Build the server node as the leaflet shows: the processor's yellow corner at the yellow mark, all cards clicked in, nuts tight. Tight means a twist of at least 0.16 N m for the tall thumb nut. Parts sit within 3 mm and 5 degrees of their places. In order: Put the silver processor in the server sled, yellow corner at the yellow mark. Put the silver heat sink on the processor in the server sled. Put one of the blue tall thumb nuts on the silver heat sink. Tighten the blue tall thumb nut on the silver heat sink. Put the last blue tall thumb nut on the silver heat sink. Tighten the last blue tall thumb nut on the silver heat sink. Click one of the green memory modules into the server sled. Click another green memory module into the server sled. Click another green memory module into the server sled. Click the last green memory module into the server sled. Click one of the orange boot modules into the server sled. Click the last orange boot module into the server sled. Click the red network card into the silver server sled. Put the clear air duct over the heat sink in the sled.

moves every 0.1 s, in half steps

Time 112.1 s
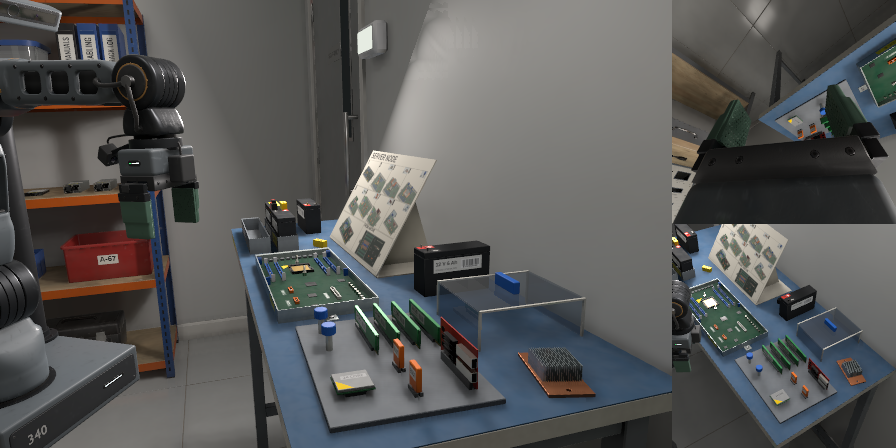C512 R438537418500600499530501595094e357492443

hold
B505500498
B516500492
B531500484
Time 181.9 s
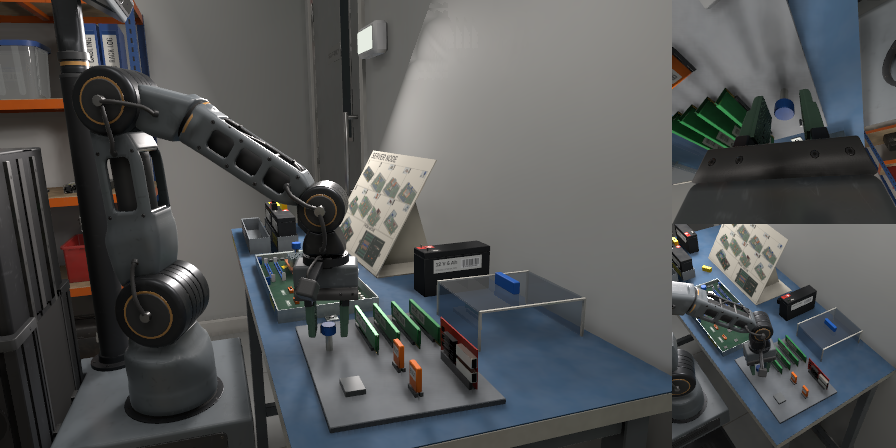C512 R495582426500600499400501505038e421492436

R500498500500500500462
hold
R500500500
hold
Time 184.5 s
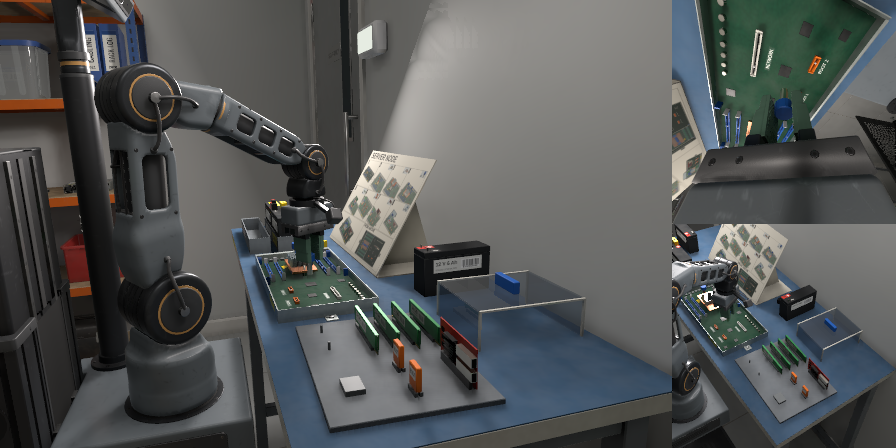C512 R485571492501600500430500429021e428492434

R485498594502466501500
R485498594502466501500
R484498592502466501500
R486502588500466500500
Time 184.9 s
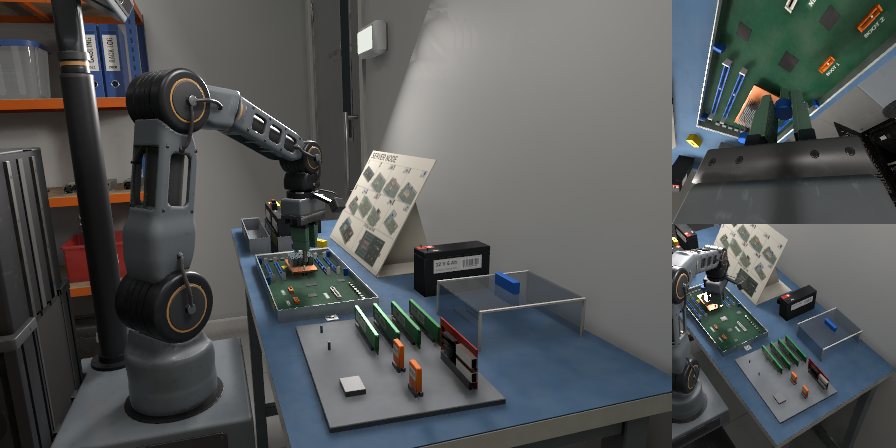C512 R481570512501600500451500413021e436493445

R488514571500474500500
R493524551502482501500
R497520526503490499500
R500512509
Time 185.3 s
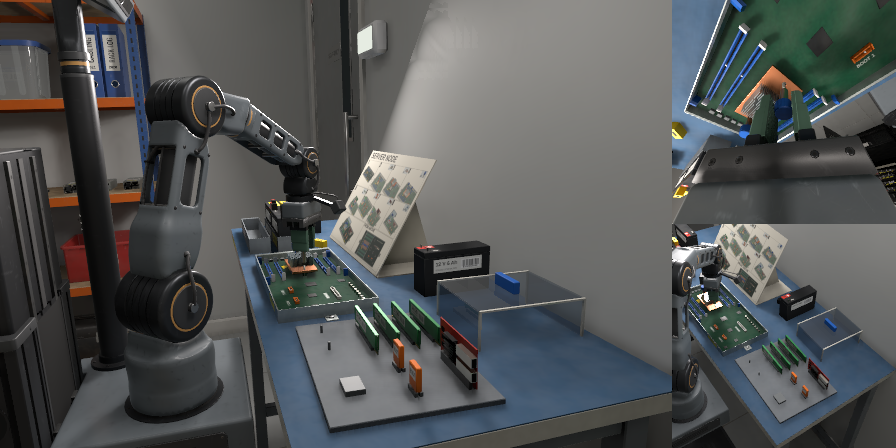C512 R480574522501600500462501408021e440495453

R500504500
hold
hold
R501504498
R501506498502500501500
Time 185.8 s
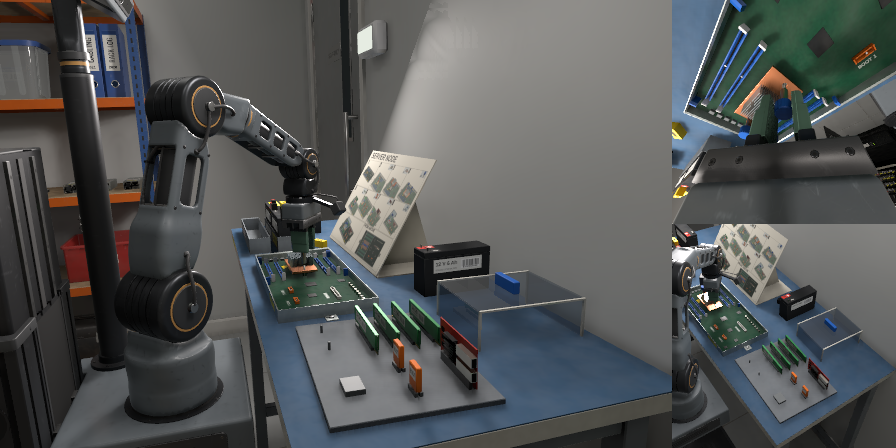C512 R480575522501600501462501408021e440495453

R501510498
R501512498
R500514500
R500514500500508500500
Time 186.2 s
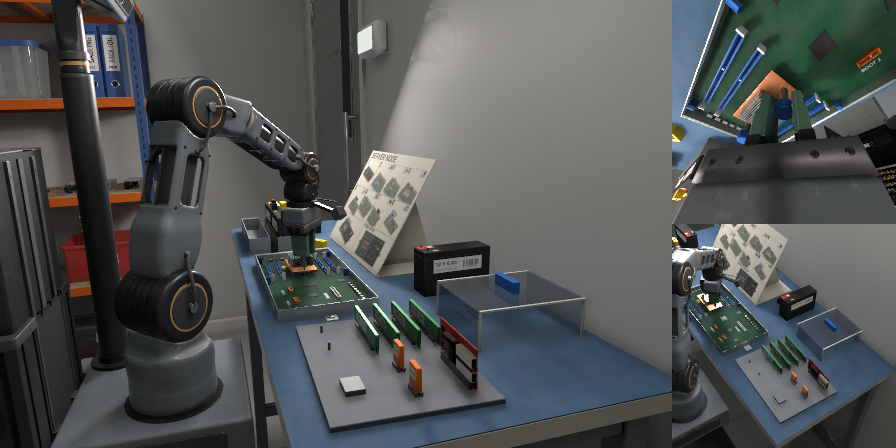C512 R480577522501600501462502408021e440495454

R500508500500542500500
R501504498500580500500
R501504498499598502500
R501504498499600502500
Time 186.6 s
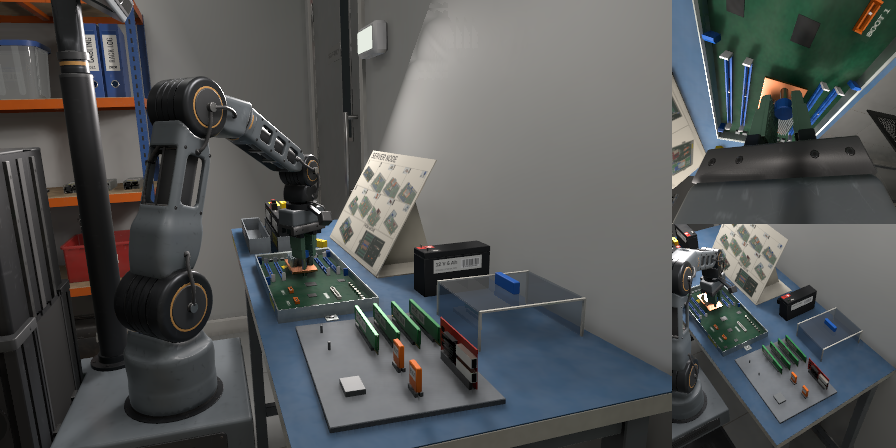C512 R480578522501600501422502438021e440495454

R501504498501602503500
R501504498501602503500
R503504499499602502500
R503504499499602502500
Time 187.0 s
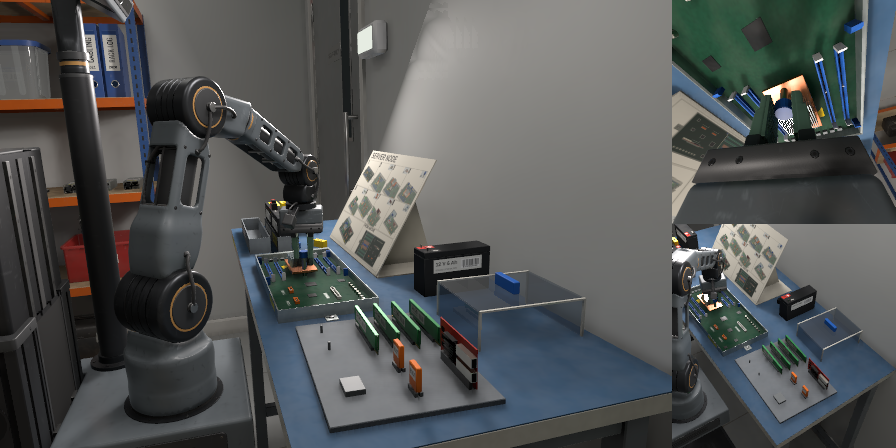C512 R480578522501600501400501501021e440495454

R503504499501602503500
R503504499501602503500
R503504499501602503500
R504504500501602503500
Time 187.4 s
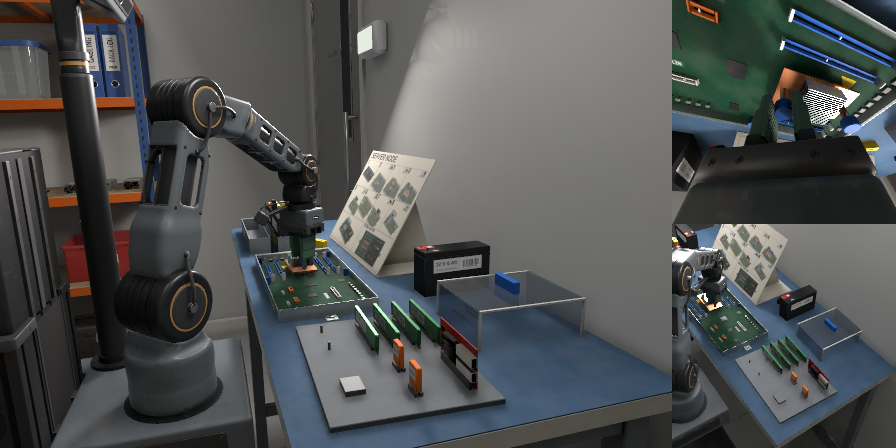C512 R480578522501600501436500577021e440495454

R505504498501602503500
R505504498501602503500
R505504498501602503500
R505502498501602503500
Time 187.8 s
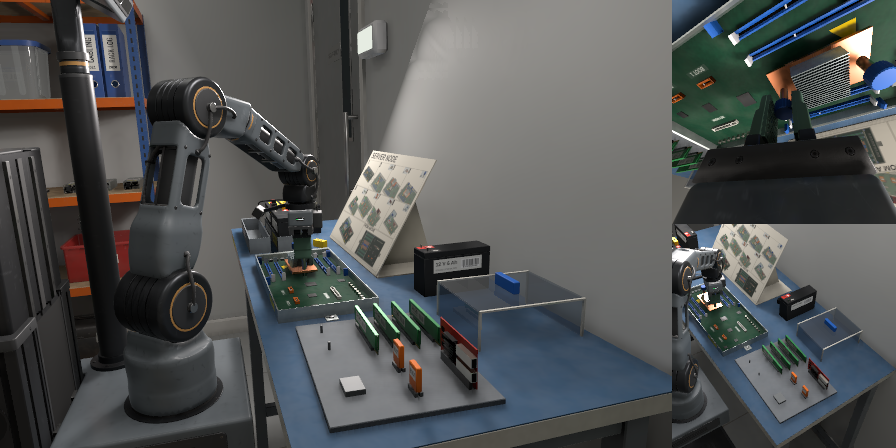C512 R480578522501600501508499600021e440495454

R505502496502602501500
R505502496502602501500
R505502496502600501500
R505502496500602500500
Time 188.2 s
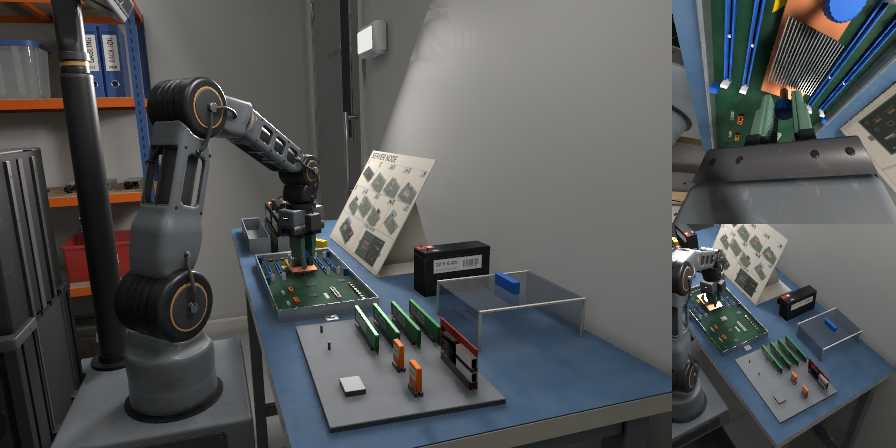C512 R480578522501600501575499566021e440495454

R505502496500602500500
R505502496499600502500
R503502495501602503500
R503502495501596503500
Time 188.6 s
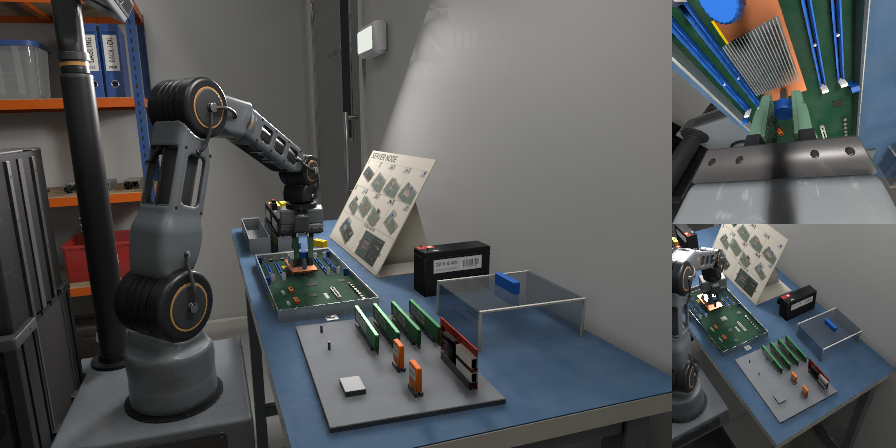C512 R480578522501600501600499505021e440495454

R503502495499558502500
R503502495499522502500
hold
hold
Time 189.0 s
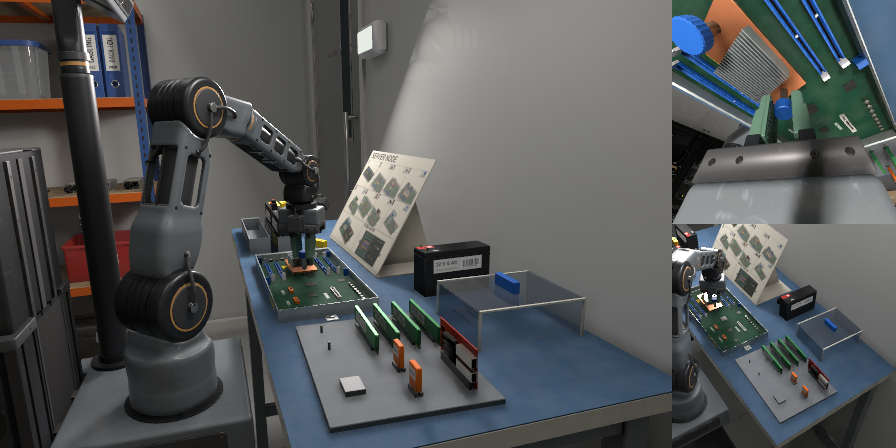C512 R480578522501600502595500469021e440495454

R501502494500500500510
R501502494500492500508
R501502494497452501500
R501502494498412499500
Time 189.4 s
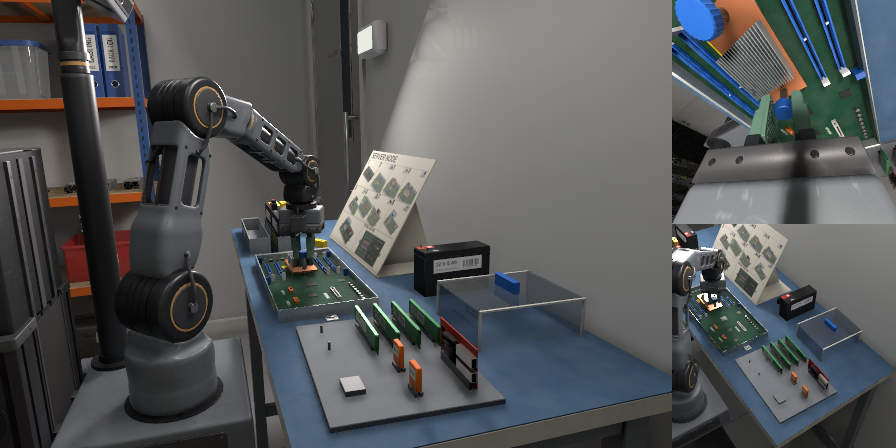C512 R480578522501600502600499493023e440495454

R501502494498394499500
R501500498500390500500
R499500502500390500500
R500500500501392498500
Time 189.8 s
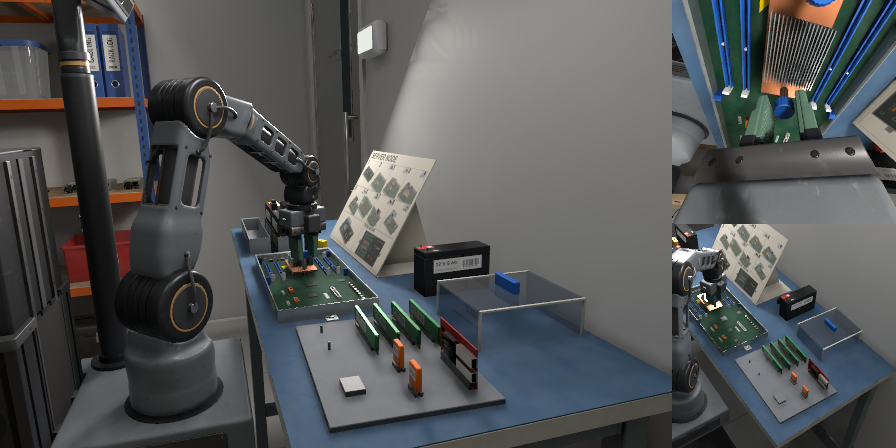C512 R480578522500600502572499569029e440495454

R500500500499392497500
R500500500499392497500
R500500500500390500500
R500500500500390500500
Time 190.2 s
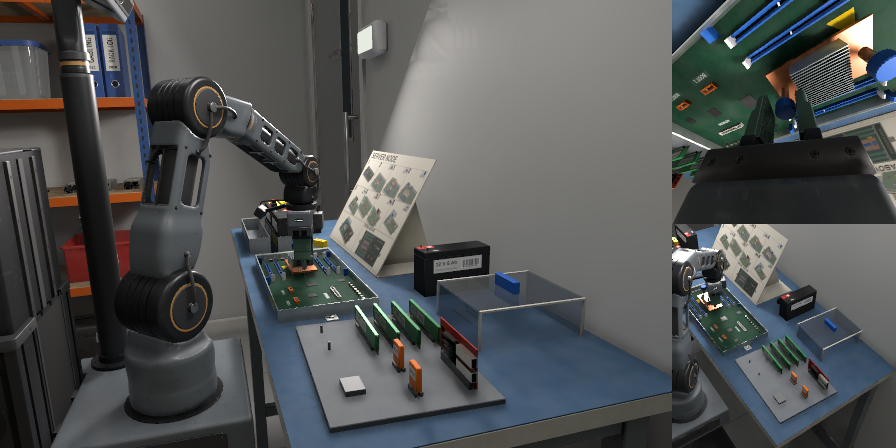C512 R480578521500600501497499600029e440495454

R500500500501392498500
R500500500501390498500
R500500500500392500500
R500500500498392499500
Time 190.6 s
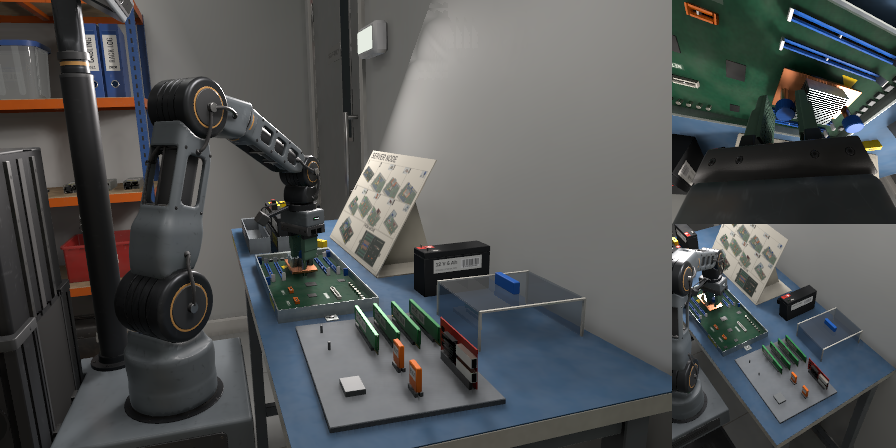C512 R480578522500600502431499572029e440495454

R500500500499392497500
R500500500501390498500
R500500500500392500500
R501500498500392500500
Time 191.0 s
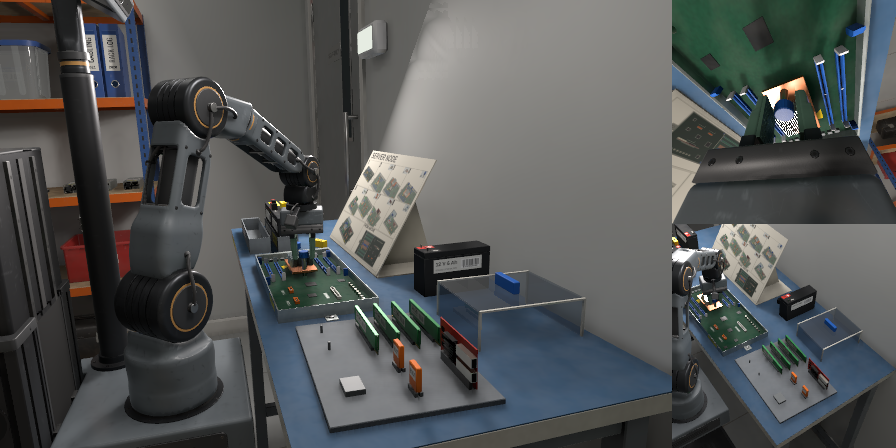C512 R480578522500600501401500486029e440495454

R500500500501392498500
R500500500501392498500
R500500500501390498500
R500500500501392498500
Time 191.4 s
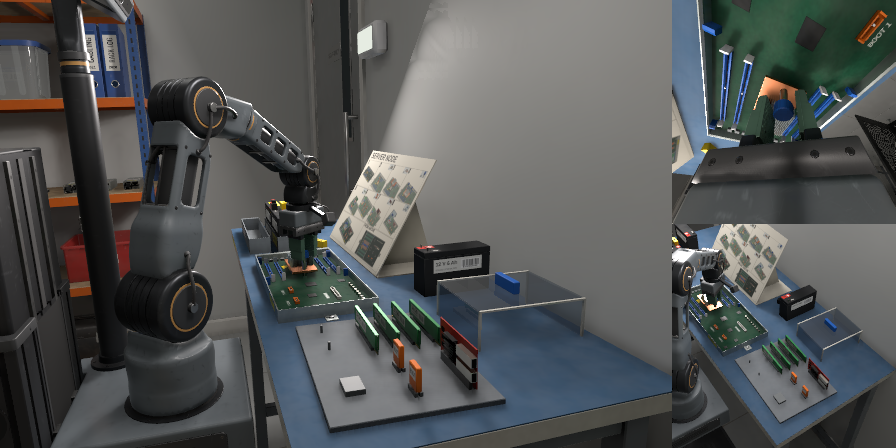C512 R480578522500600502435501424029e440495454

R500500500499392497500
R500500500499392497500
R500500500500390500500
R501498498500392500500
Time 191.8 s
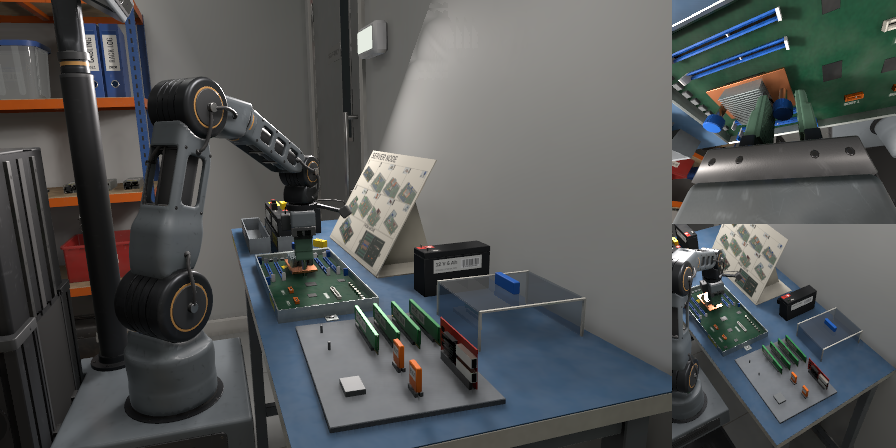C512 R480578522500600501523501403029e440495454

R501500498501392498500
R500500500501398498490
R500500500500436500500
R500500500500486500500
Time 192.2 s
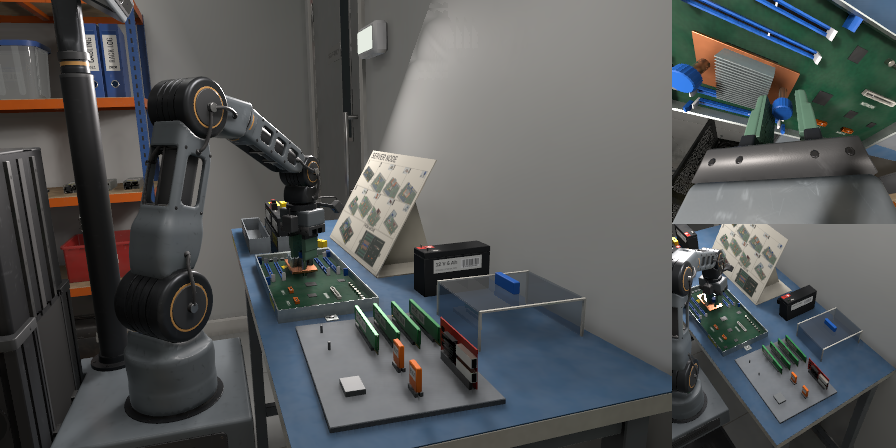C512 R480578522500600501573501432028e440495454

R500500500500544500500
R501500498500588500500
R501500498499606502500
R502500496499610502500
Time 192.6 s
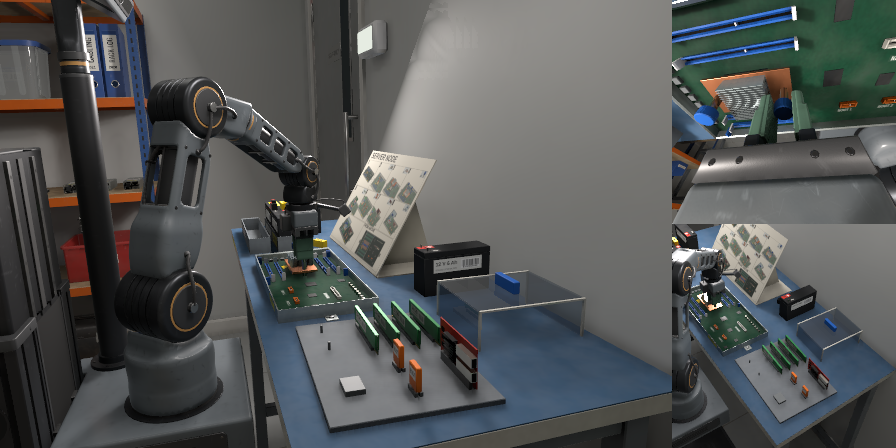C512 R480578522500600502528501404021e440495454

R502500496499612502496
R502500496499610502500
R502500496499612502500
R502500496499612502500
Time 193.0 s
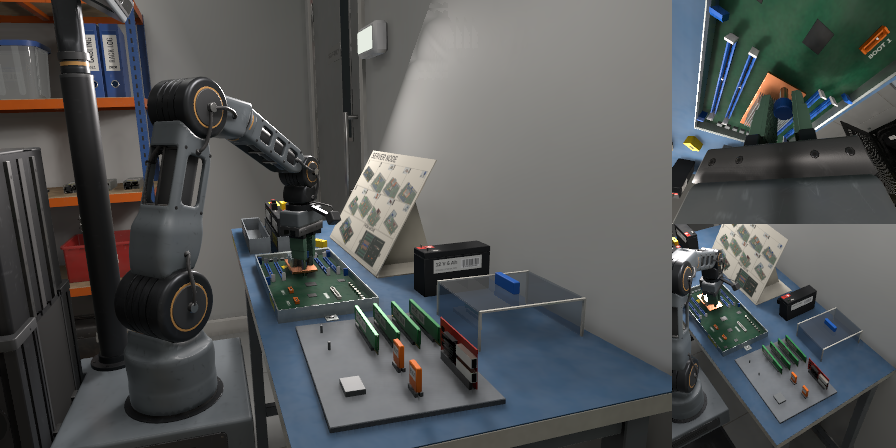C512 R480578522501600502438502421021e440495454

R502500496499610502500
R502500496499610502500
R503500495499610502500
R501498494499610502500
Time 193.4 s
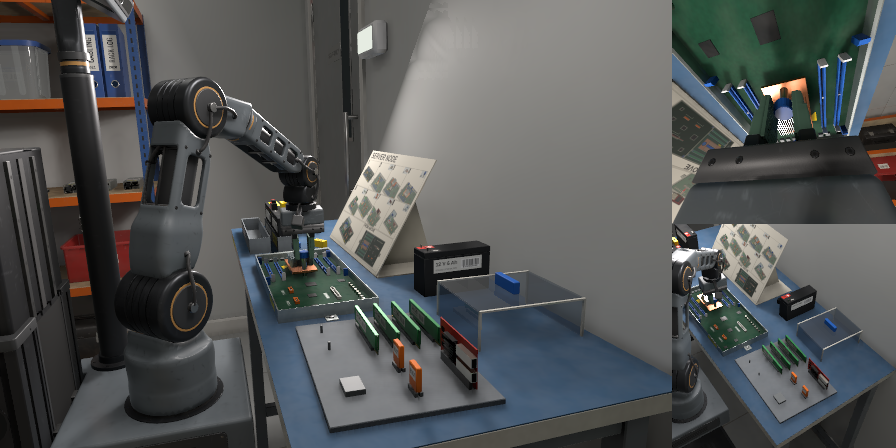C512 R480578522501600502400501493021e440495454

R501498494499610502500
R500498496501610503500
R500498496501610503500
R500498496501610503500
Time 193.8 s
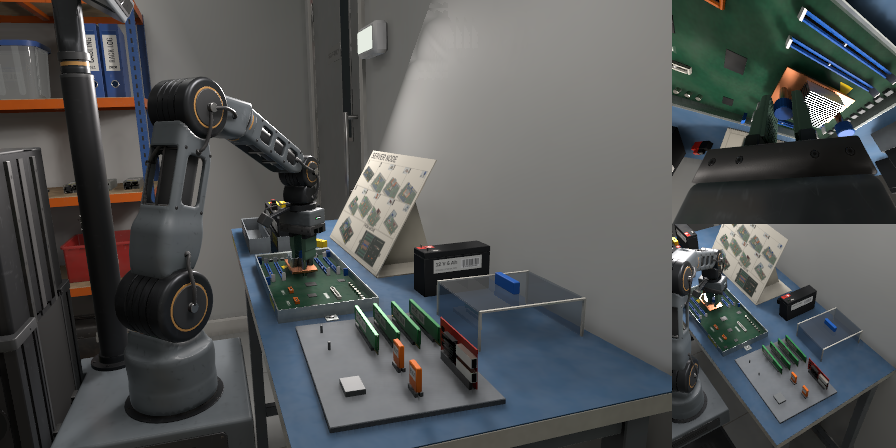C512 R480579522501600502428500569021e440495454

R500498496501612503500
R500498496500610504500
R500498496500610504500
R500498496501610503500
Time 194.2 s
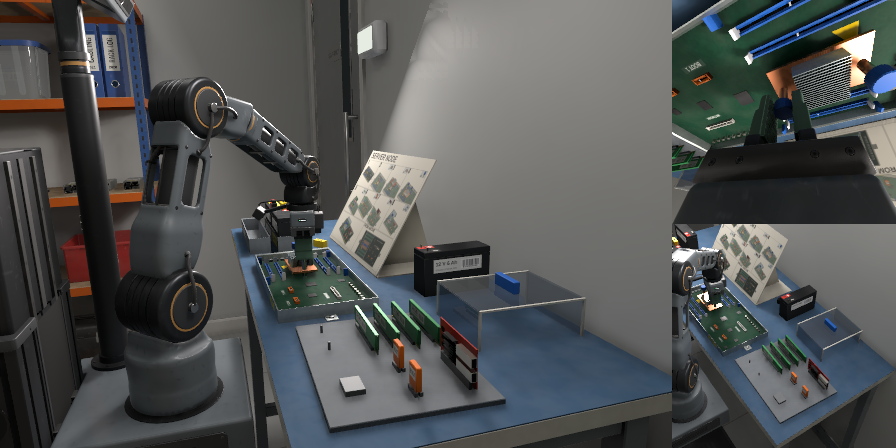C512 R480579522501600501504499600021e440495454

R500498496499610502500
R499498497499610502500
R499498497499612502500
R499498497499610502500
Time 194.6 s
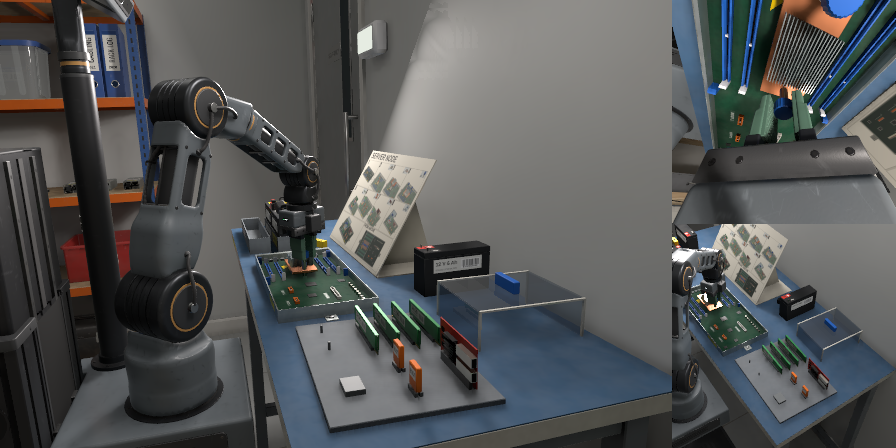C512 R480579522501600501569499572021e440495454

R499498497499610502500
R501498498502612501500
R501498498502612501500
R501498498501604503510
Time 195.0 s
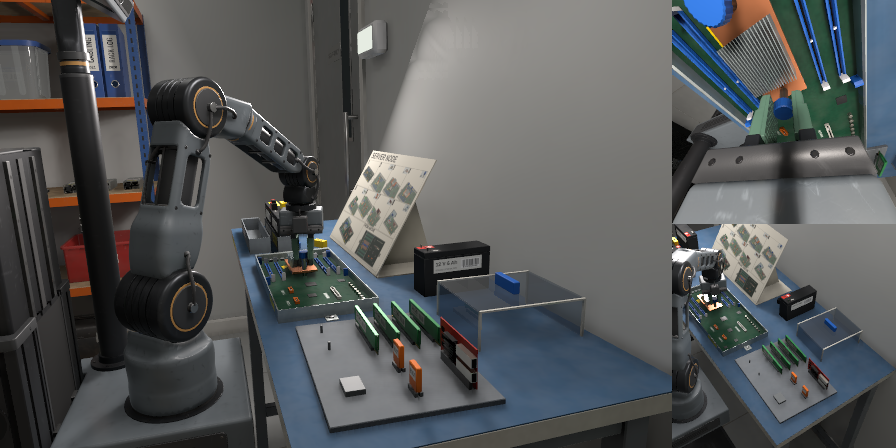C512 R480579522501600502599499487021e440495454

R501498498499562502507
R501498498500522500500
R501498498500504500500
hold
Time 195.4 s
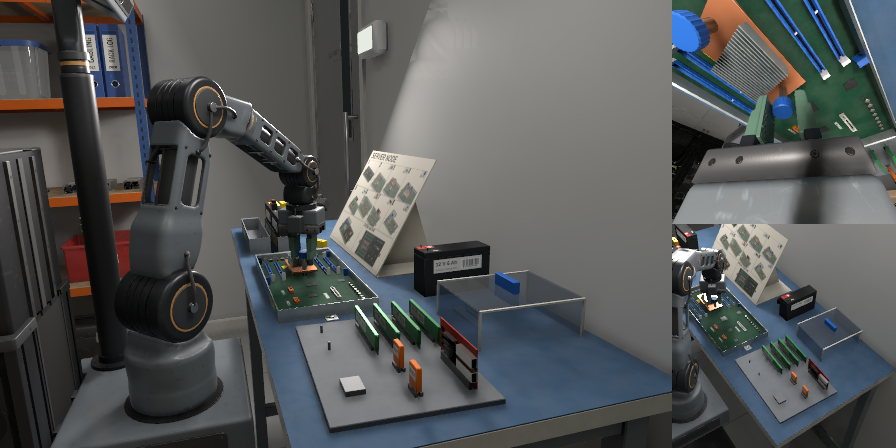C512 R480578521501600501595500469028e440495454

hold
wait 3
R500500500500454500500
R500500500500408500500
R500500500501392498500
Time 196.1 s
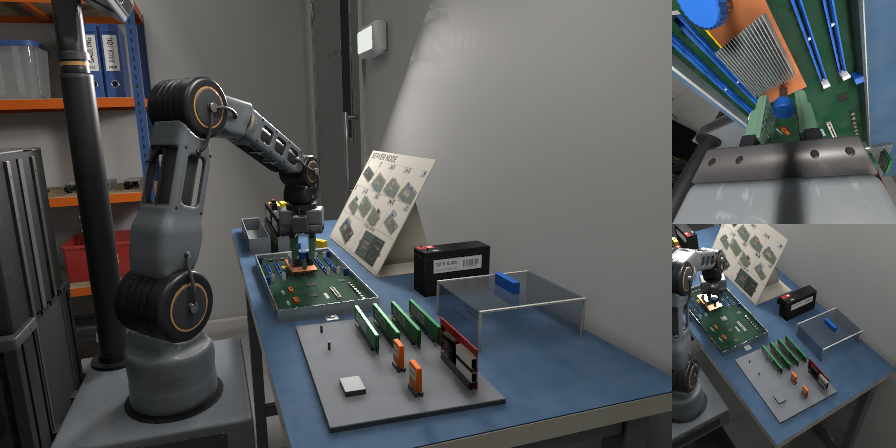C512 R480578522500600501600500503028e440495454

R500500500501390498500
R500500500500390500500
R500500500500392500500
R501500498501392498500
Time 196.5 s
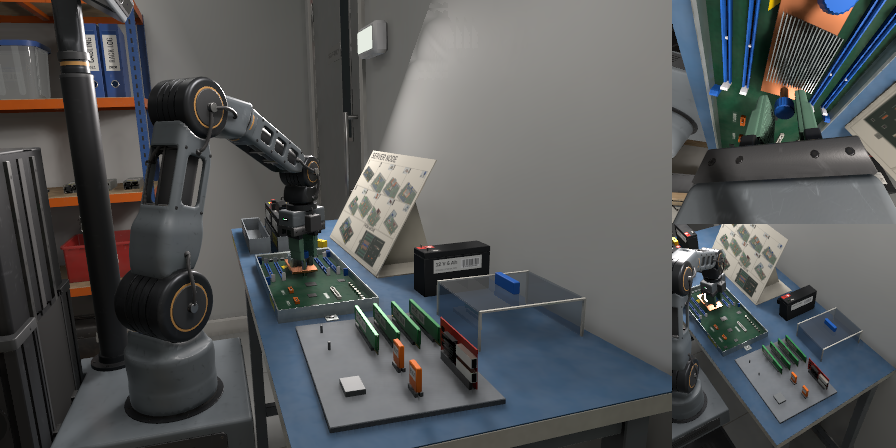C512 R480578522500600501564499577028e440495454

R501500498501392498500
R500500500499392497500
R500500500499390497500
R500500500500390500500
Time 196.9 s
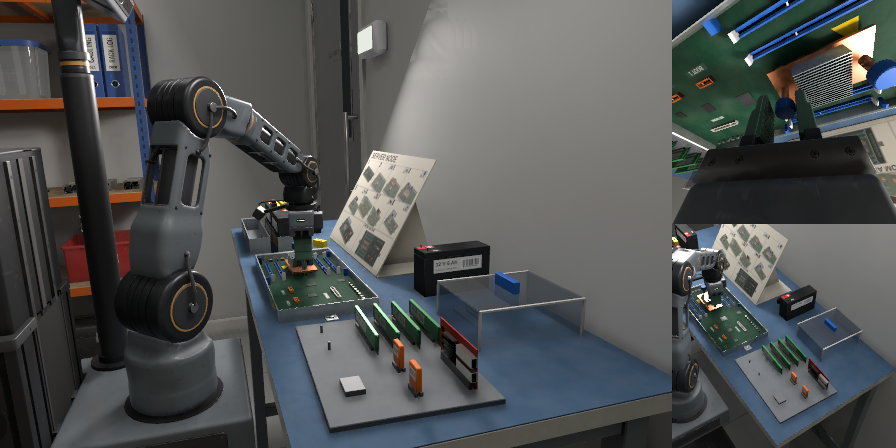C512 R480578522501600501498499600028e440495454

R500500500500390500500
R500500500501392498500
R500498500499392497500
R500500500498392499500
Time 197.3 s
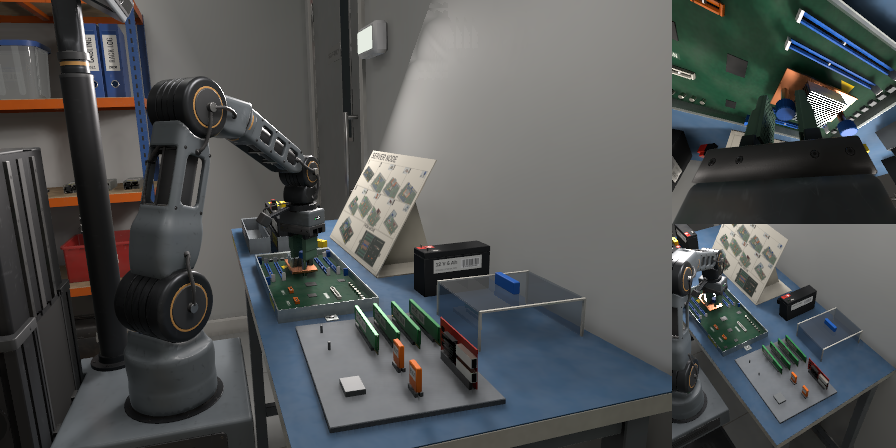C512 R480578522501600502423499564028e440495454

R500500500500392500500
R500500500501390498500
R500500500501392498500
R500500500500392500500
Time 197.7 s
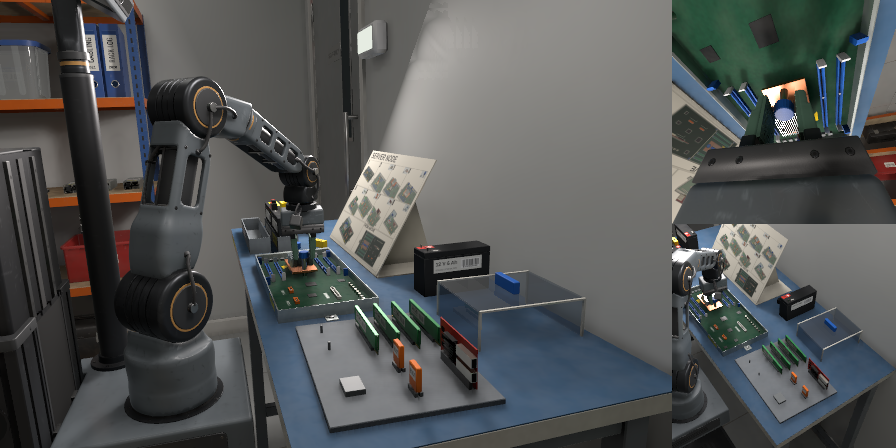C512 R480578522501600502403501477028e440495454

R501500498501390498500
R500500500501392498500
R500500500499392497500
R500500500499392497500
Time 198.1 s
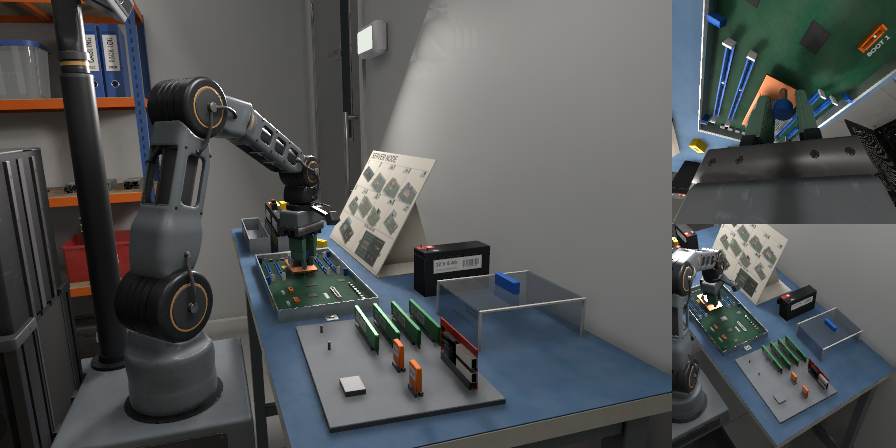C512 R480578522501600501452502412028e440495454

R500498500501392498500
R500500500500390500500
R500500500500392500500
R500500500501392498500
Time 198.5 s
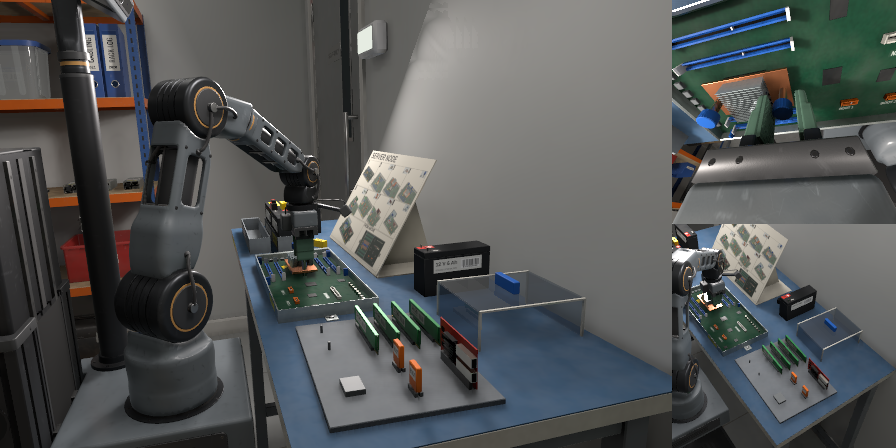C512 R480578522500600501533501406028e440495454

R501500498501400498491
R501500498500438500500
R500500500500486500500
R500500500500544500500
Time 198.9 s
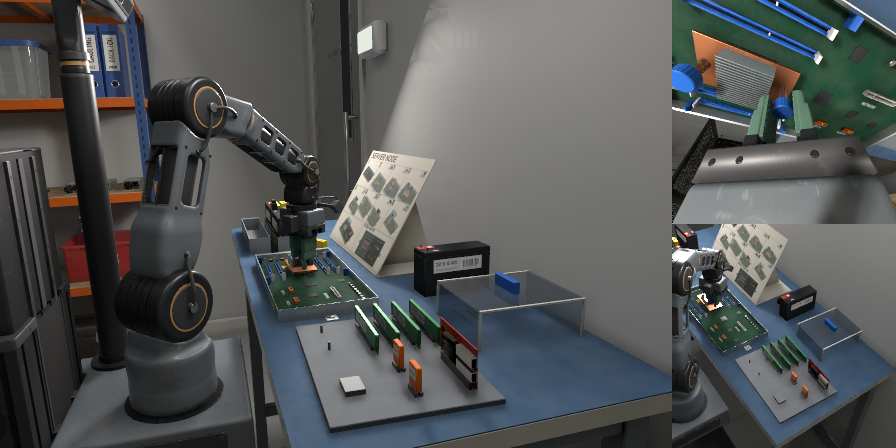C512 R480578522500600502572501431022e440495454

R503500499500588500496
R503500499500606500500
R504500497499612502500
R504500497499612502500
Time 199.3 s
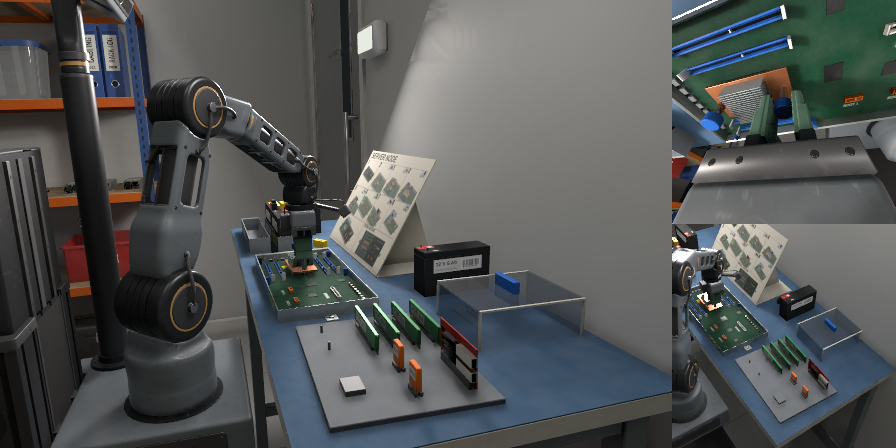C512 R480578522501600502507501400021e440495454

R502500496499610502500
R502500496499610502500
R502500496499610502500
R503500495499612502500
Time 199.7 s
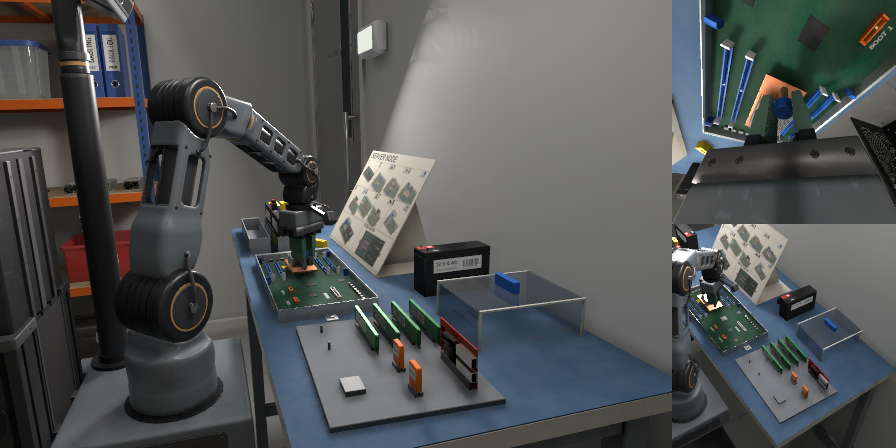C512 R480578522501600501431502428021e440495454

R503500495499612502500
R503500495499612502500
R501500494499612502500
R501498494499610502500
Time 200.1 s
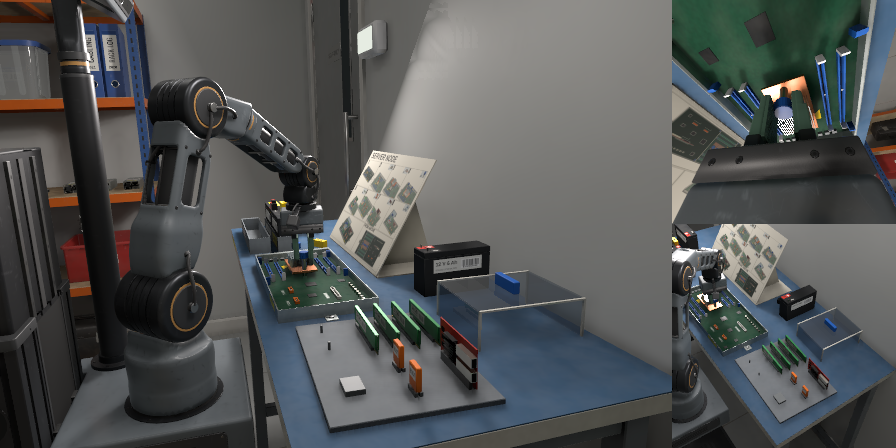C512 R480579522501600502400501503021e440495454

R501498494499612502500
R501498494501610503500
R500498496501612503500
R500498496500610504500
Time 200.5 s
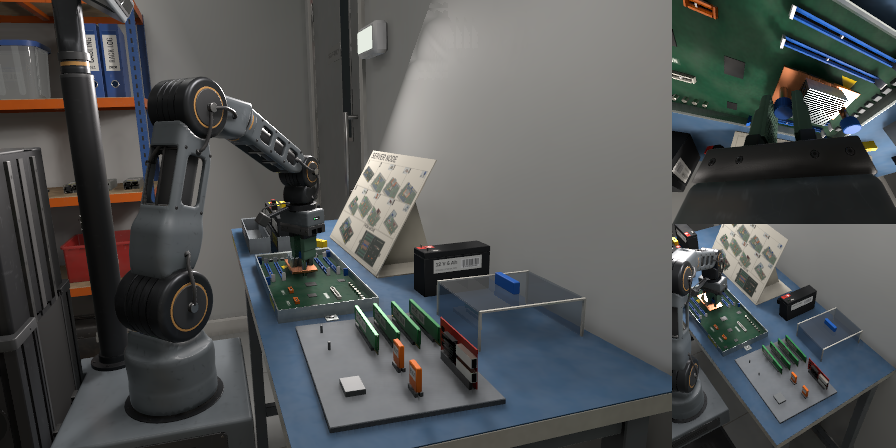C512 R480579522501600502436500576021e440495454

R500498496500612504500
R500498496501612503500
R500498496499610502500
R499498497501612503500
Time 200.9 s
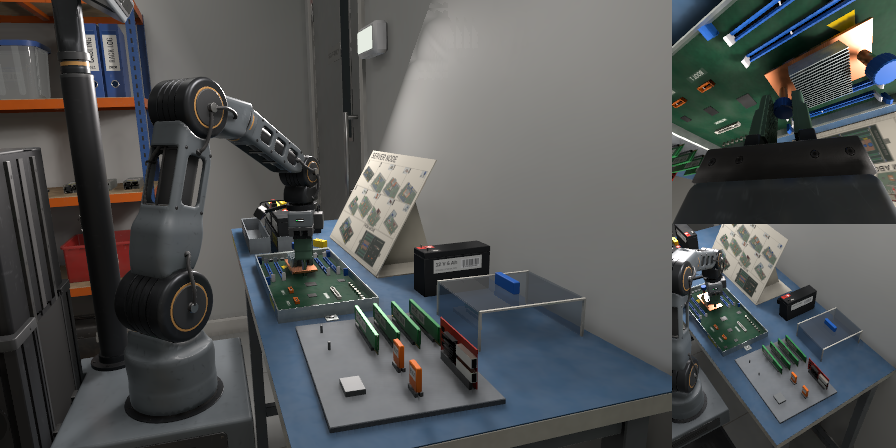C512 R480579522501600501514499599021e440495454

R499498497501610503500
R499498497501612503500
R499498497499612502500
R499498497499612502500
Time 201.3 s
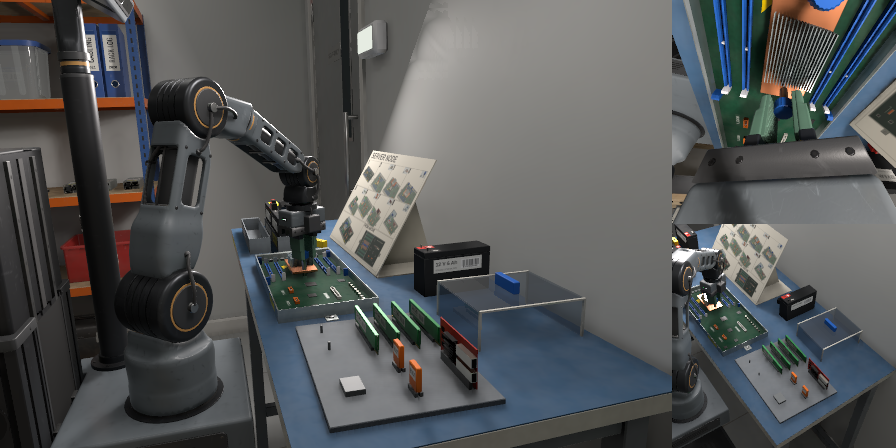C512 R480579522501600501583499556021e440495454

R501498498501610503500
R501498498501612503500
R501498498499604502510
R501498498500564500507
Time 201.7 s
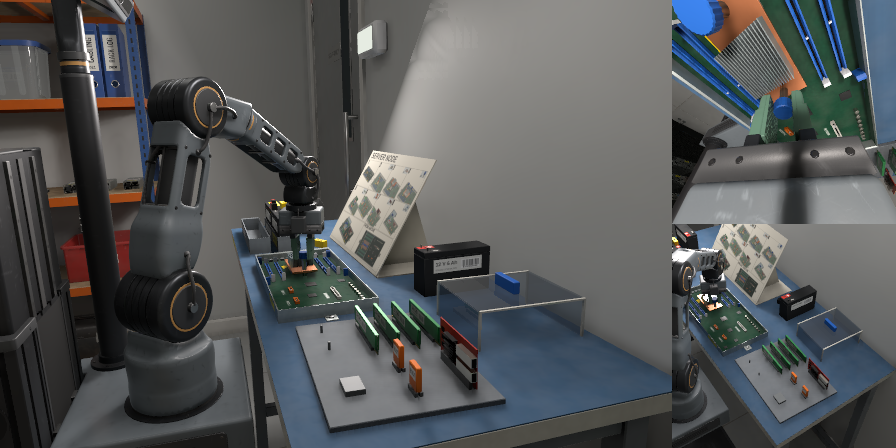C512 R480579522501600501598500478021e440495454

R501498498500522500500
hold
hold
hold
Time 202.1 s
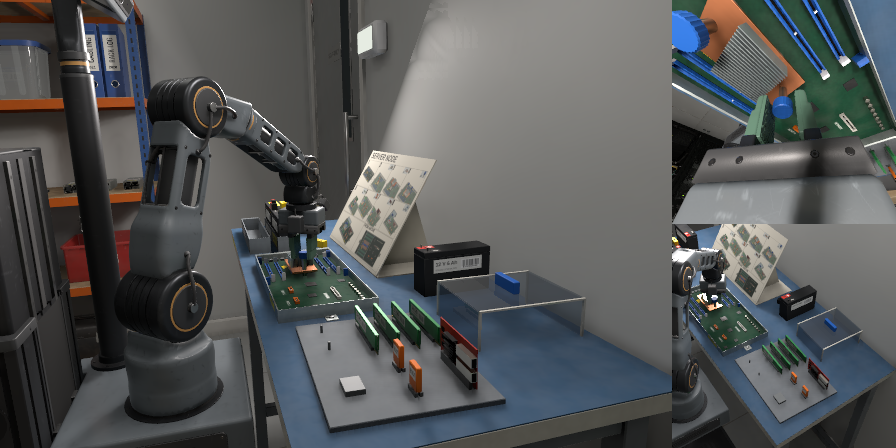C512 R480578521501600501595500469028e440495454

hold
hold
R500500500500454500500
R500500500500408500500
R500500500501392498500
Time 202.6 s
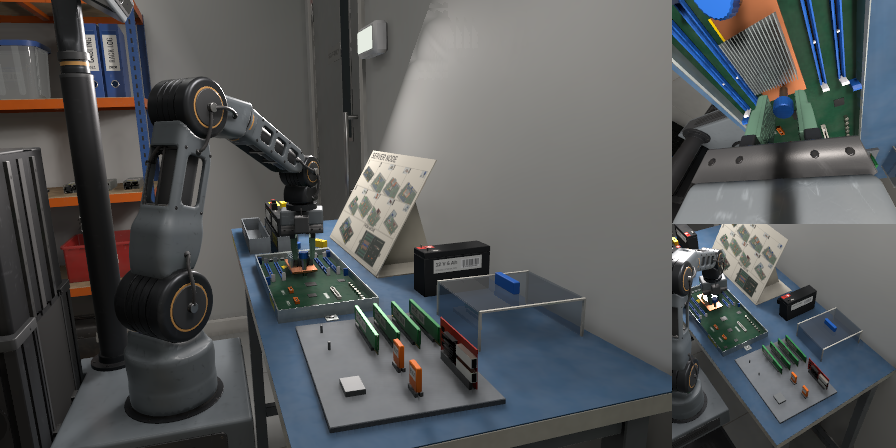C512 R480578522500600501600500503028e440495454

R500500500501392498500
R500500500499390497500
R500500500498392499500
R500500500500392500500
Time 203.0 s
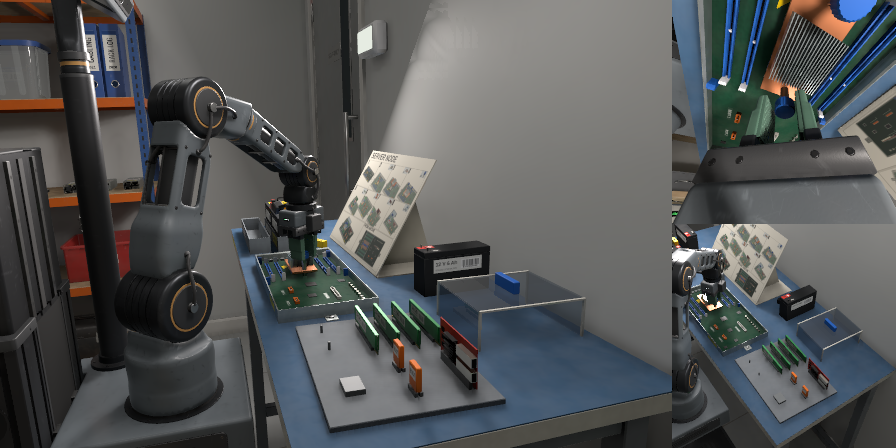C512 R480578522501600501557499582028e440495454

R500500500500392500500
R500500500501390498500
R500500500501392498500
R501498498500392500500
